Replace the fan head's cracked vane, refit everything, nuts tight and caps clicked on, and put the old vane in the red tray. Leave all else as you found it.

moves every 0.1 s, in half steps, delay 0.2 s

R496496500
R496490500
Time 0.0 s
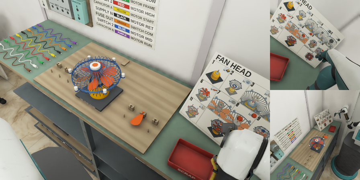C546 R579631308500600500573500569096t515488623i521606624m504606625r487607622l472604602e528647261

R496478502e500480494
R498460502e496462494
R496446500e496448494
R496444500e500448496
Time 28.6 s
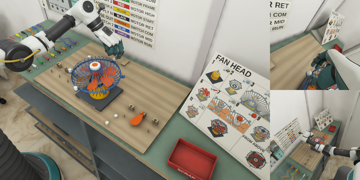C546 R477641439500600500593500464024t515527624i524566625m506566625r490540566l479539559e397607392

R496512498t501512497i499494499m500494498r500500497l500500497
Rt500501500i500499500m500499500r501500500l500500501
Rt500506499i500497500m500497500r500500499l500500499
Rt499493502i501499501m500498502r500500502l500500502
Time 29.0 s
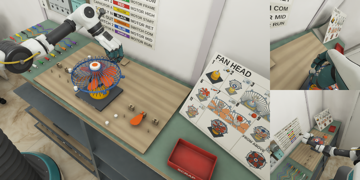C546 R476645439500600500593500464011t516535622i523561624m506561624r490540564l478539558e396608391

Ri501497501
Ri500497501m500496501
R498496500i500495500m500495500
Ri500494500m500494500
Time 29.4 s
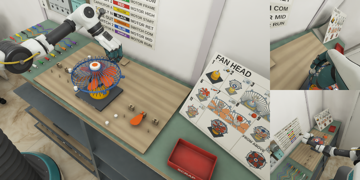C546 R477645439500600500593500464016t515529624i524560626m506559626r490540566l478539559e396608391

Ri500494500m500494499
Ri500494500m500494499
Rt500506499i499498499m500497498
Rt501514496i498495497m500494496r500500498l501500498
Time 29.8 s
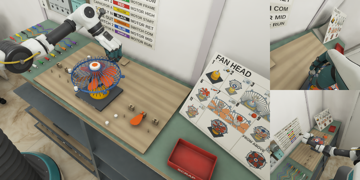C546 R477645439500600500593500464011t515528624i524554626m506554626r490540566l478539559e396607391

Rt502521493i498492495m499492494r500500497
Ri498491496m499491495l501501497
R496492498t502515496i498492497m499491496r500500497
R496488496t502516495i498492497m500490495r500500497l501500498
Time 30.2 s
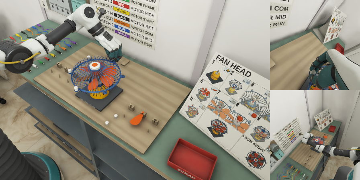C546 R477645439500600500593500464005t515533623i524552625m506554625r490540563l479540557e396608391

R496486496t502517495m500489495l500500498
R496486498t502517494i498490496r500500497l500500498
R498484498l500500498
R498482500
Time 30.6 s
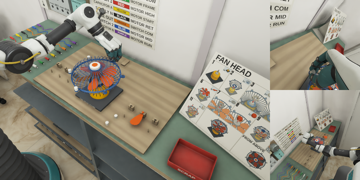C546 R477645439500600500593500464005t516533624i524553625m508553625r490540560l479540555e396608391

Rt501514496i497493497m498492496r500501498l500501498
R496496500t501511496i498494497m498494496l500501498
hold
Rm499494497r499501499l500501499
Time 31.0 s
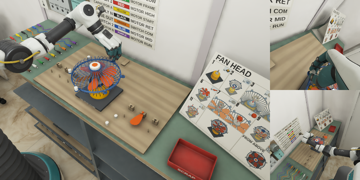C546 R477643439500600500593500464004t516533624i523553625m507552625r490541558l479541552e396607392

R496494498t500511497i498494498m499495498r499501499l500501499
R496480492500496500500t500509498i498495499
R500466482500492498500t500508498i499496499m500496498r500501499
R507456458502482498500t500507498
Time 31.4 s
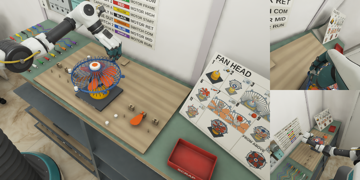C546 R477642439500600500594500465005t516533624i524553625m506552625r490542557l478542551e397607391

R511456432504472498500m500497498r500501499
R520464406504468496500
R524478396502466494500t500508498m499496498
R524494394502466496500t500509497i498495498r500501500
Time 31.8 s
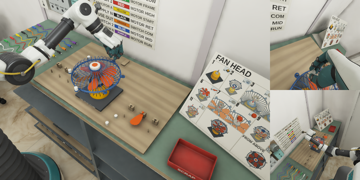C546 R480634426502600503598499482005t516533624i524553625m506553625r490542556l478542551e400617377

R522508396500468496500t500510497
R514520396498470496500t500508498i499496498
R504530400496472498500t500506498
R496544404496474500500t500506499m500497499
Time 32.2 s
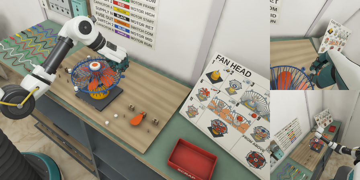C546 R485635406504600503600495503005t515533624i523553625m506553625r490543556l478542551e407623355

R488556410496478500500t500507498
R483566420494480502500t500509498
R483572428494480504500t500508498
R489580436496480504500t500506498i499497499
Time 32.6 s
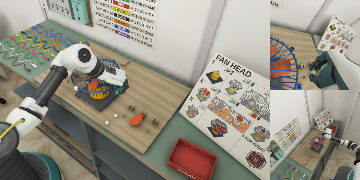C546 R483648383504600500597496524005t515533624i524553625m506553625r490543556l478542551e412615312

R495586440500482504500t500507498i499496499m500496498
R499582450502484506500t500506498i499497499
R501572458502486504500t500507498i499496498
R500556476502490502500t500508498i499495498
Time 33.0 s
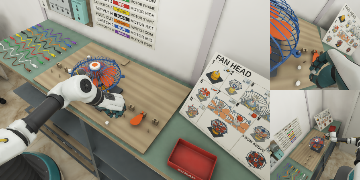C546 R482666370501600499593499537005t515533624i524553625m506553625r490543556l478542551e411606296

R498540492t500507498i499496499
R498520500t500506498i499497499m500497498
hold
Rt500506499
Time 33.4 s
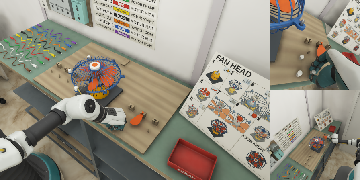C546 R482676367500600500591500541005t515533624i524553625m506553625r490543556l478542551e407611297

hold
hold
hold
hold
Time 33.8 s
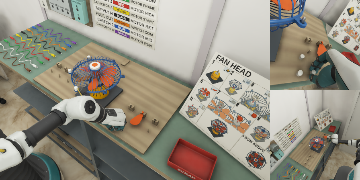C546 R482676367500600500591500541005t515532624i524553625m506553625r490543556l478542551e407611297

R500496504
hold
R498498502
hold
hold
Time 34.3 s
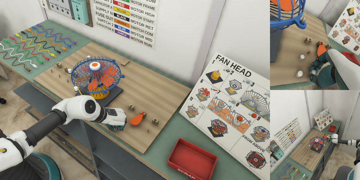C546 R482676367500600500591500541005t515532624i524553625m506553625r490543556l478542551e407611297

Rt500503499i500499499m500499499
Rt500499500i500499500m500499500
Rt500498500i500502500m500502500
Rt500496500i500504500m500504500
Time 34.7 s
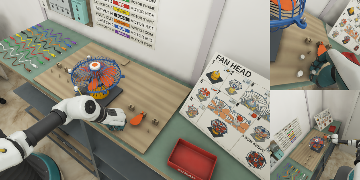C546 R482676367500600500591500541007t515532624i524554625m507554625r490543556l478542551e407611297

Rt500491500i502514500m500513500r500499502l500499501
Rt500491500i500513500m500513500r500500504l500500503
Rt500495500i499509500m500509500r500499504l500499504
Rm500503500r500497504l501497504
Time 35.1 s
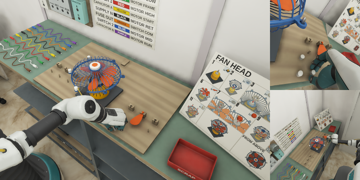C546 R482676367500600500591500541025t515525624i525564625m507564625r490543558l478541552e407611297

Rt500504500i499500500r500497504l501498505
Rr500499504
Rr500501503
Rr500500502l500500502
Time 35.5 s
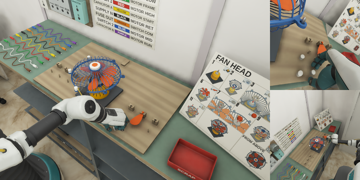C546 R482676367500600500591500541028t515524624i523567625m507567625r490540563l479539558e407611297

R500486502r500500502
R498466502
R494446512498498500500
R490432528494498500500
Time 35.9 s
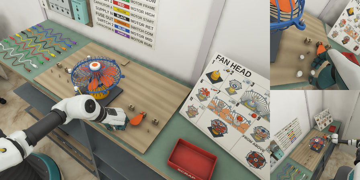C546 R482673367500600500591500541025t515527624i523567625m507567625r490540566l478539560e409608295

R483422542492498500500
R479416552494496498500
R473414556496494498500
R471414556498494500500
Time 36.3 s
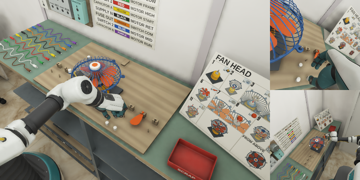C546 R479657375501600496590501543025t515527624i523567625m507567625r490540566l478539560e414601297

R467416557500494498500
R463424563502494498500
R461432571504492500500
R459442579506490500500
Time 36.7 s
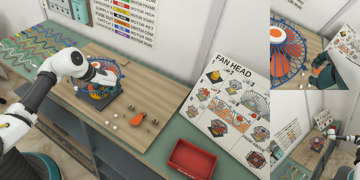C546 R473640387503600496588499547025t515527624i523567625m507567625r490540566l478539560e416606305

R459456583506490500500
R458464589506492500500
R458474591506492502500
R456486593504490502500
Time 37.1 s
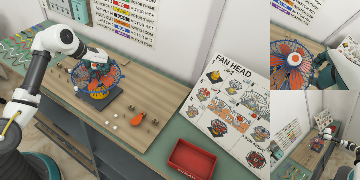C546 R464630405502600501585497553025t515527624i523567625m507567625r490540566l478539560e408624331

R456496595502490502500
R458506593500492502500
R458518591500492502500
R459528585498492500500
